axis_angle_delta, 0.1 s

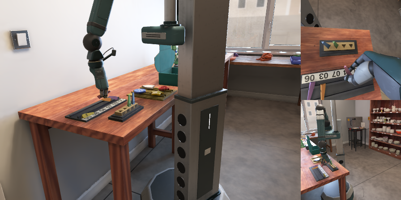R 101 434 90, 56 -27 -78, -75 25 -62, 3, tips 14 35 124, 15 61 125, 7 44 71. Base. Camera -821 844 384, 77 -56 -32, -60 -80 -3

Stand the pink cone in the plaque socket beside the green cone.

position: -2.1 -0.9 0.0; rotation: -0.74 0.08 0.67 18.0; gripper: 0.0; thumb: 0.0 0.2 -0.1; index: 0.0 -0.1 0.0; middle: 0.0 0.0 0.0
base: 0.0 0.0 0.0
